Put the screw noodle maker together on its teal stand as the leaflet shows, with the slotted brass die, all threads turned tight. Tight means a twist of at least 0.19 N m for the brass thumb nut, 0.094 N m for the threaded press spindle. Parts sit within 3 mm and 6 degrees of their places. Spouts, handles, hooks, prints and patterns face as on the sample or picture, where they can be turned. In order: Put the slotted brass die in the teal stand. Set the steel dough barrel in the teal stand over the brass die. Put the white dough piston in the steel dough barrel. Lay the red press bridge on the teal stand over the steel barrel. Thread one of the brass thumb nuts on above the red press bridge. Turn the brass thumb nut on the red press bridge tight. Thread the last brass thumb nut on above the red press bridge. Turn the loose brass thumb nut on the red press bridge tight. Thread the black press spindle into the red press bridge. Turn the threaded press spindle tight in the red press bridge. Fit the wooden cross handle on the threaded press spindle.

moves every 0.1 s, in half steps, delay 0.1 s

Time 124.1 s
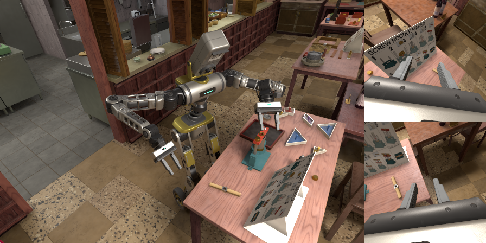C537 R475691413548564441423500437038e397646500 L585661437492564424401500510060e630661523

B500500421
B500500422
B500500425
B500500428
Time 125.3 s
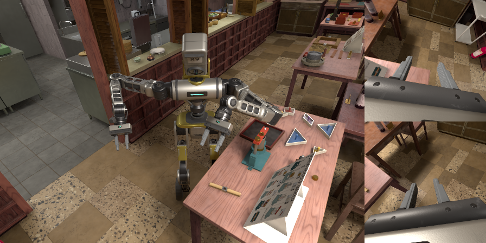C537 R410691452511564424401500486038e388646564 L517661416454564439420500560060e602661469

hold
hold
R500500500
hold
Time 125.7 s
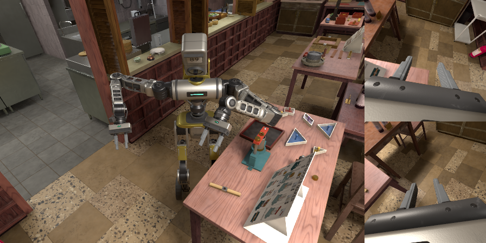C537 R410691452511564424401500486038e388646563 L517661416454564439420500560060e603661469

hold
L520500504502496498490
L543500509505492497500
L570500515505486495500
L588502517509482496500
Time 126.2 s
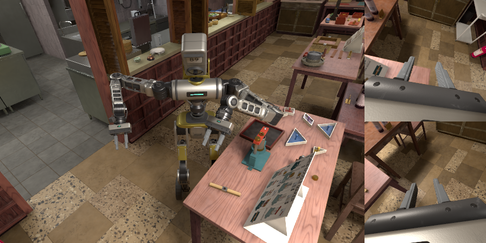C537 R410691452511564424401500486038e388646563 L524661418457566438418500557050e608661472

L600504520511478494500
L606504523514474493500
L607504525514472493500
L608502523516470493500
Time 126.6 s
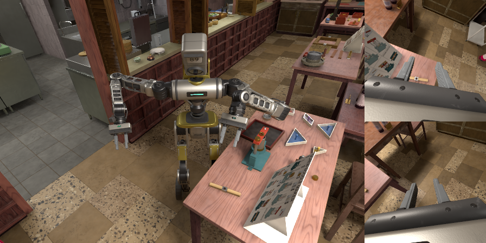C537 R410691452511564424401500486038e388646563 L546662422472573438409500541050e620659481

L608502523516470493500
L608502523517470496500
L605502525517468496500
L603502524517468498500
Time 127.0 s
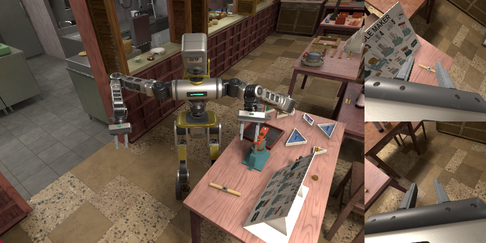C537 R410691452511564424401500486038e388646563 L569662427488581443402499519050e629657491

L599502523519468498500
L599502525519468498500
L597502525518468500500
L597502525518468502500
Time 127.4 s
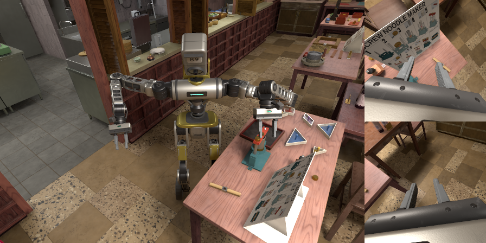C537 R410691452511564424401500486038e388646563 L591663433502588453400500495050e634655500

L595504525518470502500
L595504525516470501500
L595506525516468503500
L597508523517468506500
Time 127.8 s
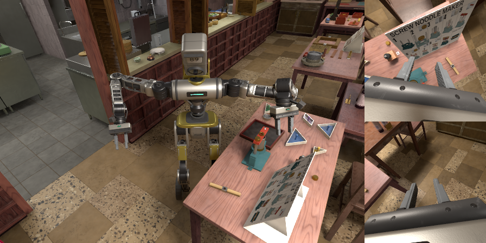C537 R410691452511564424401500486038e388646563 L612663438510594466404500472050e638654508

L597512523517468506500
L598514521517468506500e506494522
L598520519515468507500e506492522
L597526517514470509500e503494515
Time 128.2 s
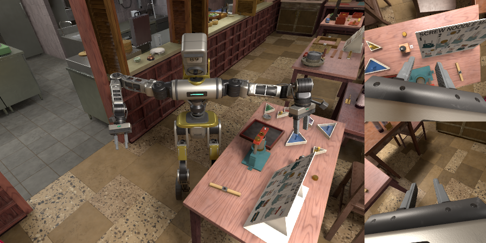C537 R410691452511564424401500486038e388645563 L634666443511598481414500449050e640653513

L596536512512470509500e499500504
L591546505512472509500e497504495
L579560496510474508500e495504485
L567572486509476508500
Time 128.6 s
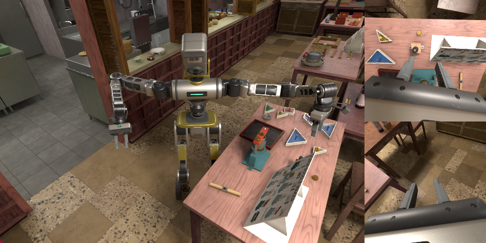C537 R410691452511564424401500486038e388646563 L654675446506600493427499431050e639653512

L555582481509476508500
L546588477507480508500
L535586479503488503500
L528578484
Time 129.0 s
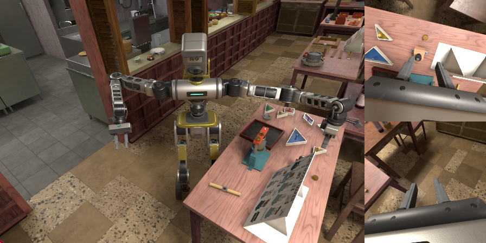C537 R410691452511564424401500486038e388646563 L666693442499600500440499420050e637657505

L517564487
L508550491500500500500
L503528497
hold
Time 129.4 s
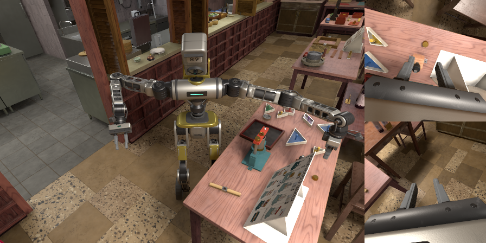C537 R410691452511564424401500486038e388646563 L670706440500600501440500420050e635660503

hold
hold
hold
R500508500e500510500 L500506498e500504502
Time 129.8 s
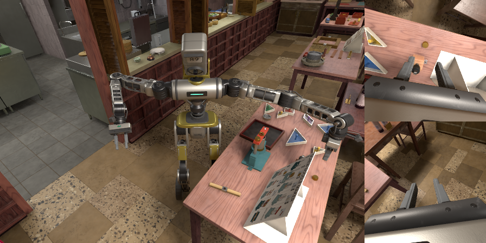C537 R410691452511564424401500486038e388646563 L669706440500600500440500420050e635660503

R500520500e500522500 L500520500e502518502
R500532500e500534500 L500532500e502534502
R500542500e500544500 L500544500e500546500
R500552500e500548500 L500552500e500550500
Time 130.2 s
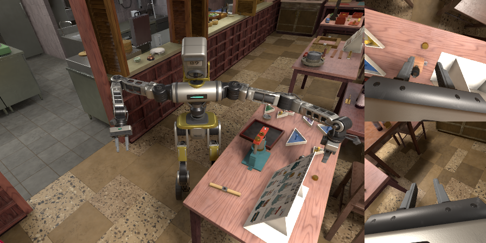C537 R410698452511564424401500486038e388652563 L669713440500600500440500420050e635666503

R500558500e498546498 L500556500e500550502
R500550500e498542498 L500550500e500544502
R500538500e500538500 L500540500e500538502
R500536500e500538500 L500536500e500538500
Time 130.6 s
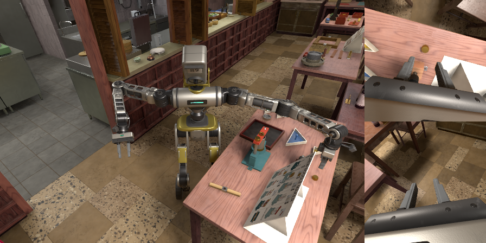C537 R410709452511564424401500486038e387662563 L669724440500600500440500420050e635676503

R500540500e500540500 L500540500e500540502
R500540500e500540500 L500540500e500540500
R500538500e500540500 L500538500e500540500
R500538500e500540500 L500538500e500540500
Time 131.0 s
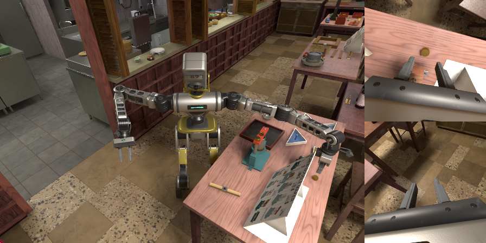C537 R410718452511564424401500486038e387671563 L669733440500600500440500420050e635685503

R500538500e500540500 L500538500e500540500
R500534500e500540502 L500534500e500538500
R500522500e502536502 L500522500e500530500
hold
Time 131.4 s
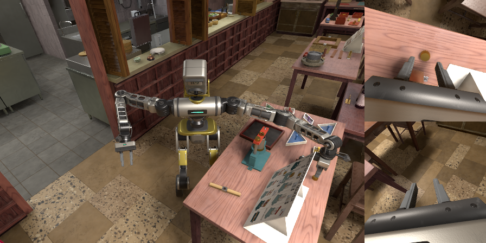C537 R410725452511564424401500486038e388679563 L669740440500600500440500420050e635693503

R500502500
hold
hold
R500502500
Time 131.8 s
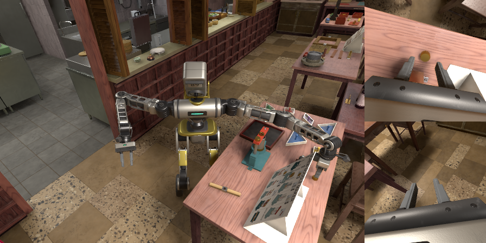C537 R410725452511564424401500486038e388680563 L669740440500600500440500420050e636693503

L500504500
L500516500
L500528500
L500536500
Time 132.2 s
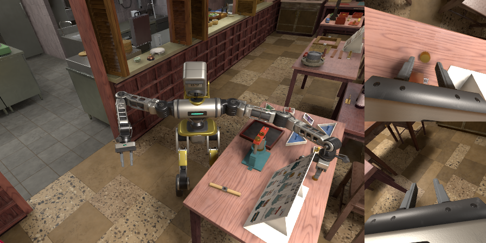C537 R410725452511564424401500486038e388680563 L669743440500600500440500420050e636694503

L502538500
L500532500
L500524500
hold
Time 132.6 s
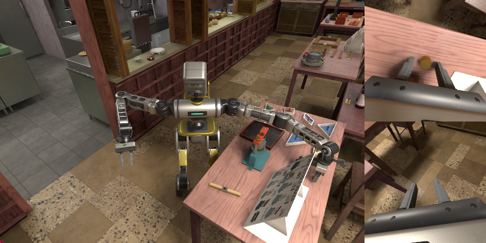C537 R410725452511564424401500486038e388680563 L670750440500600500440500420050e635696503

hold
L500500498498500500460
L500500498498500500460
L500500500500500500460
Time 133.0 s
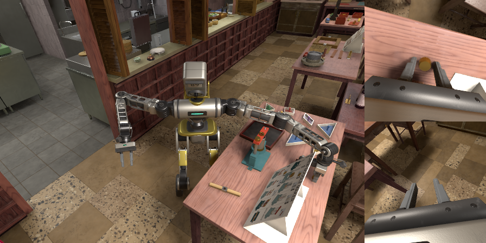C537 R410725452511564424401500486038e388680563 L670750440500600499440500420028e636696504

hold
hold
hold
L500480500
L500456502
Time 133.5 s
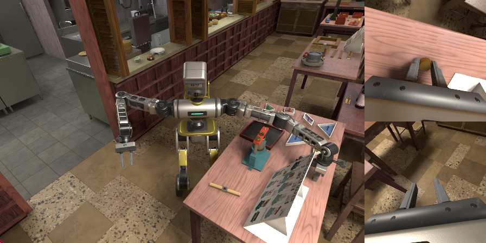C537 R410725452511564424401500486038e388680563 L670749440500600500440500420027e636696504

L499430504500498500500
L496412507500494500500
L493400515500484500500
L489400520500476500500
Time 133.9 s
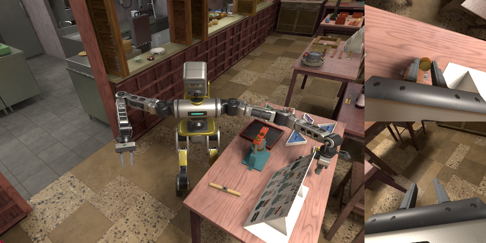C537 R410725452511564424401500486038e388680563 L669730442500600499445500416027e636690505

L489408522500474500500
L489418522502476500500
L490432518502482500500
L491450512500488500500e501476504
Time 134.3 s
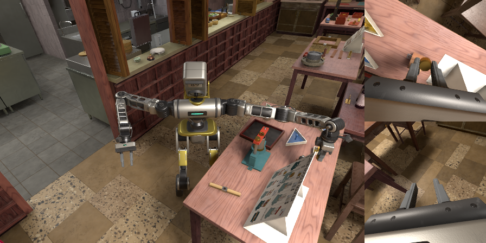C537 R410725452511564424401500486038e388680563 L667712446500600500460500408027e637686506

L496474507500494500500e503480507
Le501490504
hold
hold
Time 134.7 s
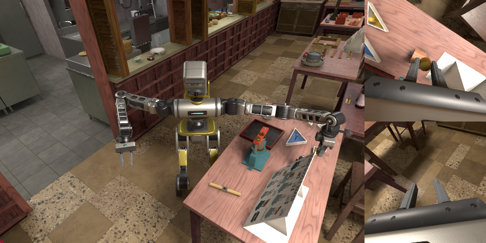C537 R410725452511564424401500486038e388679563 L666709447500600500463500407027e637683507

B500500501
B501500508
B502500522
L502500500 B503500537
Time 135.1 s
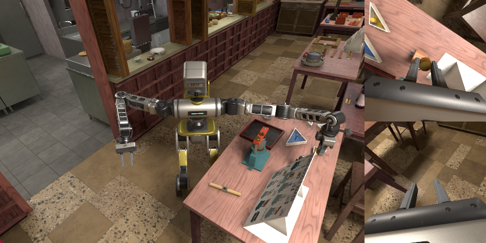C537 R413725449513564424401500483038e387679559 L669709451500600500466500406027e638683510

R502500498 L502500502 B503500551
R502500498 L502500502500498500500 B504500561
L502500502 B505500567
B506501570
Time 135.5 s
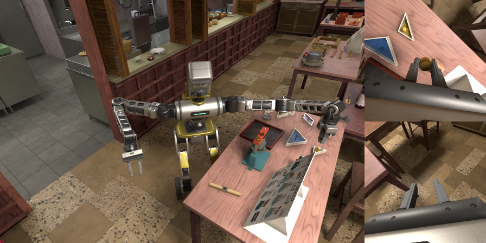C537 R433725431526564428406500466038e387679535 L684709479500600500484500401027e643683531

B505501570
B505500565
B504500557
B504500546
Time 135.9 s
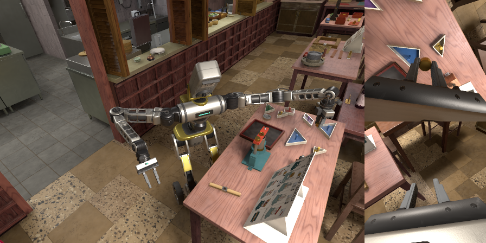C537 R458725415540564435415500448038e393679508 L695709512500600500503500400027e645683555

B502500533
L498500498 B501500518
R498500502
R496500501 L499498496
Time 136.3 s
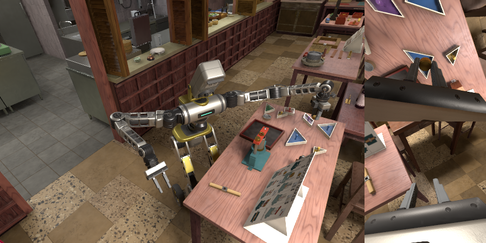C537 R467725411544564437418500442038e396679500 L697709523500600500510500401027e644683563

hold
R500500500 L500500500
hold
hold
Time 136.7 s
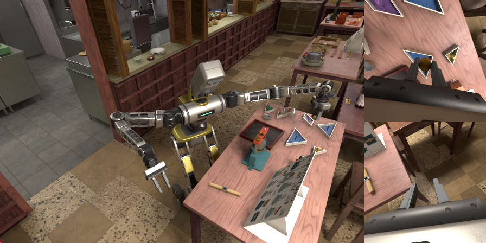C537 R466725411544564437418500443038e396679500 L697709522500600500510500400027e644683563

hold
L484496488500498500500
L464490476e497498514
L442484463500496500500e499490516
L426482453500492500500e496484518
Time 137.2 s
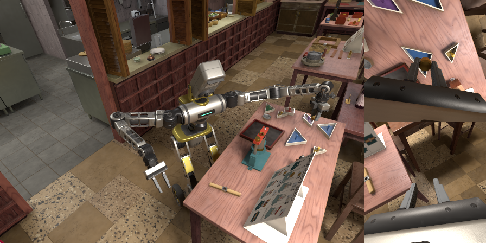C537 R466725411544564437418500443038e396679500 L692708519501600500511500401027e644682565

L416482445500490502500e499482506
L412480442500488502500e499484494
L410478444500488502500e498482491
L407478449500488502500e499482487
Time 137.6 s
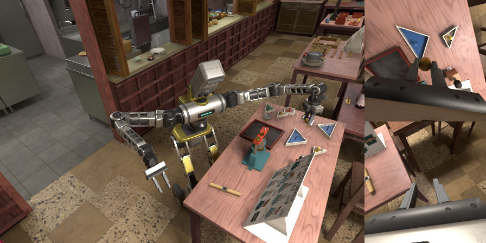C537 R467725411544564437418500443038e396679500 L674704507501600500519500402027e643679565

L403476455500488502500e499482485
L402478460500488500500e499484484
L400478468500488500500e498480481
L397478476500488502500
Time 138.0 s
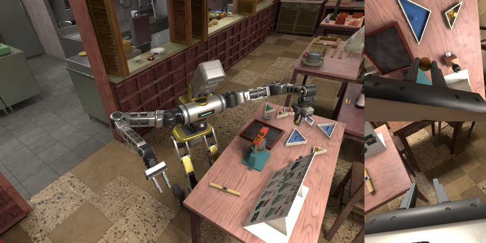C537 R466725411544564437418500443038e396679500 L652699498501600500527500404027e643675562

L396476482500488502500
L395476485500488502500e494468482
L394480489500490502500e492464480
L397484492500492502500e492466482
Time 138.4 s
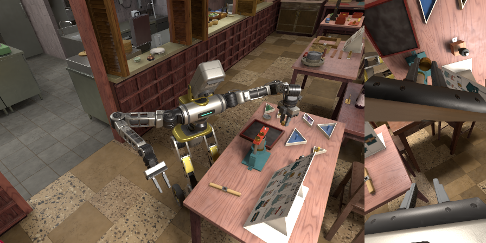C537 R466725411544564437418500443038e396679500 L630694494501600500536500407027e642669558

L409494495500492502500e490468481
L426502494500494500500e491474484
L450512495
L472520498500498502500
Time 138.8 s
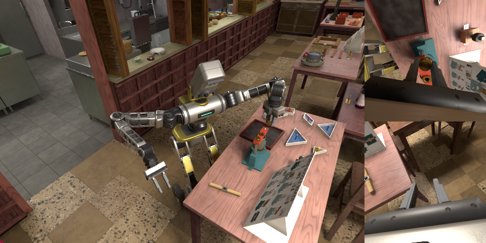C537 R466725411544564437418500443038e396679500 L612694493501600501540500408027e640664554

L488516499
hold
hold
hold
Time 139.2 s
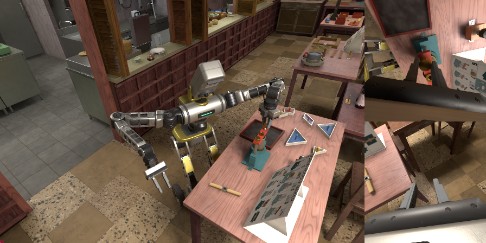C537 R466725411544564437418500443038e396679500 L609697493500600500541500409027e640664554

L500502500
L500506498
L500508498
L500508500
L500508502
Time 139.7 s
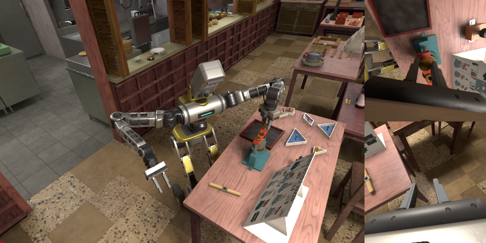C537 R466725411544564437418500443038e396679500 L609698493500600501541501409028e641665554

L500500500500500500500
L500496500500500500500
hold
hold
hold
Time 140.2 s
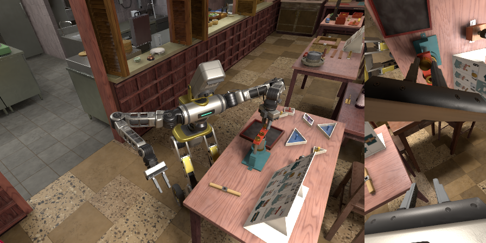C537 R466725411544564437418500443038e396679500 L609698493500600501541501409027e641665554

hold
hold
L500500498
L500500498498500500500
L500504500
